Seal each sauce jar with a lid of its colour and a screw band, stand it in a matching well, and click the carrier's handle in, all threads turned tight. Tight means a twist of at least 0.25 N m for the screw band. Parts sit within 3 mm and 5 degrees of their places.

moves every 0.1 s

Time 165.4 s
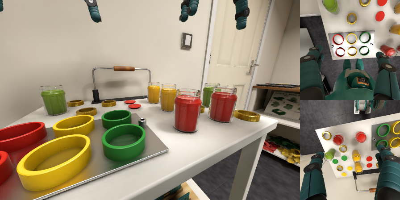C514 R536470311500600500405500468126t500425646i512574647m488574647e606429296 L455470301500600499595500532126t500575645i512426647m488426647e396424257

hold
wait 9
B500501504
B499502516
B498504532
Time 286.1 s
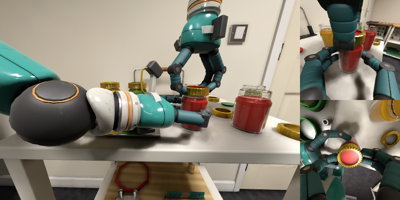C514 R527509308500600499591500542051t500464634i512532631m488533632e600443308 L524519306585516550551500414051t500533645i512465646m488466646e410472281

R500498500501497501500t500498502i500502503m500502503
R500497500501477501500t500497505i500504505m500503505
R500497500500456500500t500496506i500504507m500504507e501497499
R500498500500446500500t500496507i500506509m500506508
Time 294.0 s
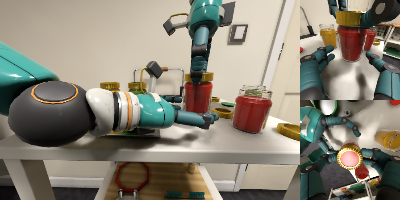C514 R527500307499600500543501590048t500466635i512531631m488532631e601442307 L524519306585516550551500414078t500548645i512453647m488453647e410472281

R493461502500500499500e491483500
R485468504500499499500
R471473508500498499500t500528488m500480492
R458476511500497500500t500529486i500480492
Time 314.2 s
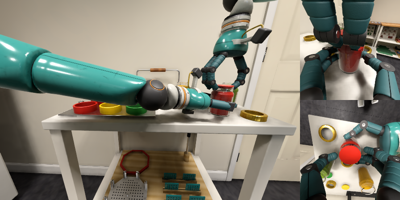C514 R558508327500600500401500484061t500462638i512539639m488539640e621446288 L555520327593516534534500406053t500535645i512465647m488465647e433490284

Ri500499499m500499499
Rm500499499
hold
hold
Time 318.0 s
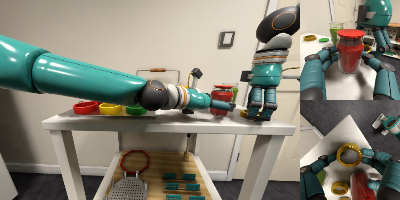C514 R579529319501600501440501420054t500462634i512532631m488533632e628444272 L555520327593516534534500406050t500533644i512465647m488465647e433490284

Rt500511502i500495501m500493499
Rt500512500i500494499m500492498
R499503498t500512498i500492496m500491495 Lt500460482
R499494498t500513495
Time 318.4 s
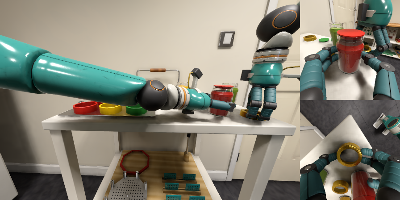C514 R579528319501600501440502420051t500463637i512531632m488531632e628444271 L555520327593516534534500406051t500533644i512465647m488466647e433490284

R499482498t500513494
R499468500499497501500i500494498m500493497
R496460501500493501500
R491455502500484500500
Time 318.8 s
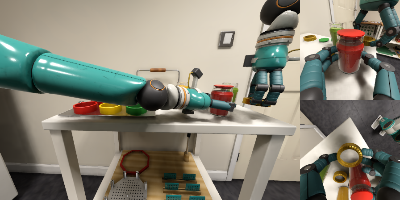C514 R578517319500600500444500417050t500465635i512531631m488532631e629443268 L555520327593516534534500406051t500533645i512465647m488466647e433490284

R485454504500474500500
R478463506500462500500
R473475506500454500500
R470489507500449499500
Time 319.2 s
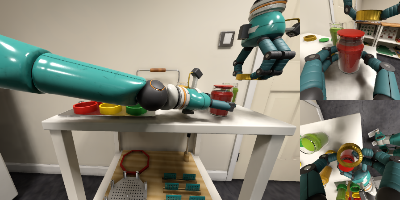C514 R569501321500600500493500400050t500465635i512532631m488532631e627443275 L555520327593516534534500406051t500533645i512465647m488466647e433490284

R469500507500448500500
R470508507500450500500
R474511506500455500500
R485508503501473500500
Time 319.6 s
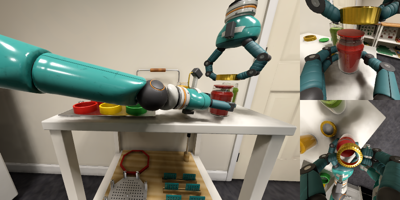C514 R557503324500600500561499421050t500465635i512532631m488532631e621445288 L555520327593516534534500406051t500533645i512465647m488466647e433490284

R495503501
R500500500500499501500
hold
R500500500
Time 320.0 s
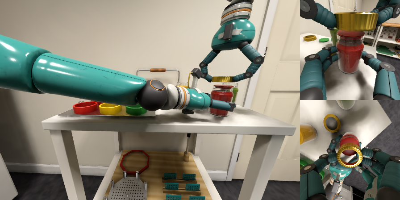C514 R556504325500600500568500426050t500465635i512532631m488532631e620445289 L555520327593516534534500406051t500533645i512465647m488466647e433490284

hold
Rt500512495i500494499m500492498
hold
R501500500
R504501503501500500500
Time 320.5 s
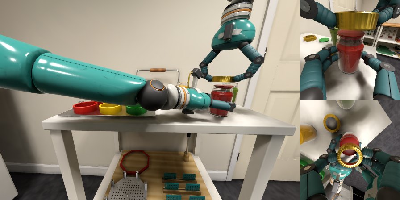C514 R556504324500600500567500426050t500465634i512532632m488532631e620445289 L555520327593516534534500406051t500533645i512465647m488466647e433490284

R507503506502500500500
R506504506502500501500
R504504504502500501500
R502504502
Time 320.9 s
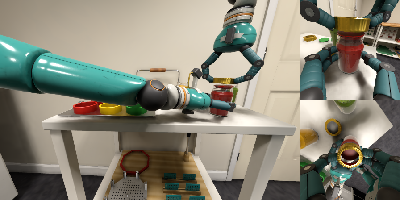C514 R558505327499600503567503426050t500465634i512532632m488532631e621445287 L555520327593516534534500406051t500533645i512465647m488466647e433490284

R501505500
R500507500
R500507500
R499507500
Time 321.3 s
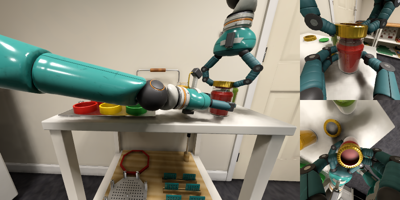C514 R558508327499600503568503426050t500465634i512532632m488532631e622446286 L555520327593516534534500406051t500533645i512465647m488466647e433490284

R500506500500504500500
R500505500500524500500
R501504500499546500500
R501503500499556500500
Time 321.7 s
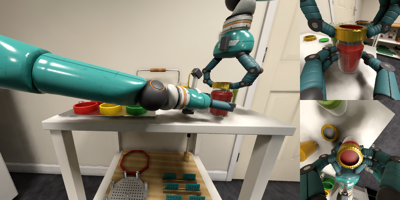C514 R558509327500600503539503408050t500465633i512532631m488532630e621446287 L555520327593516534534500406051t500533645i512465647m488465647e433490285

R501503500500559500500
R501503500500559500500
R501503500500559500500
R501503500500559500500
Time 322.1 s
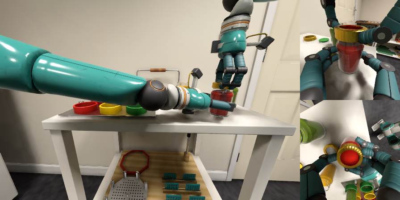C514 R558509327502600502456503410050t500465633i512532631m488532630e621447289 L555520327593516534534500406051t500533644i512465647m488466647e433490284

R501503500500559500500
R501503500499560500500
R501503500499560500500
R501503500500559499500
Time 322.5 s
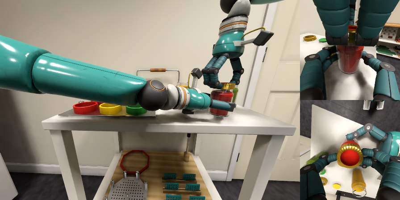C514 R558509327503600500403503475050t500465633i512532631m488532630e620447290 L555520327593516534534500406051t500533645i512465647m488466647e433491284

R501503500500559499500e498497501
R501503500499559500500
R501503500499559500500
R502503500499560500500
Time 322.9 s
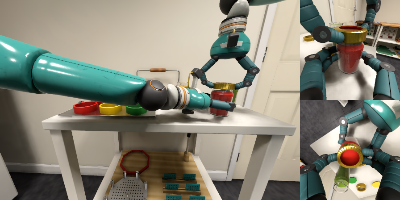C514 R558509327502600498418503557050t500465633i512532631m488532630e620446290 L555520327593516534534500406051t500533644i512465647m488466647e433490284

R501503500499559499500
R501503500499559499500
R501503500499559500500
R501503500499559500500
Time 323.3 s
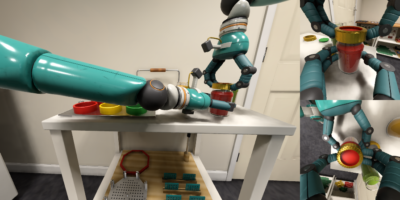C514 R558509327499600497490503599050t500465633i512532631m488532630e620447289 L555520327593516534534500406051t500533644i512465647m488466647e433490284

R501503499499559500500
R501503500499560500500
R501503500499559500500
R501503500499559500500
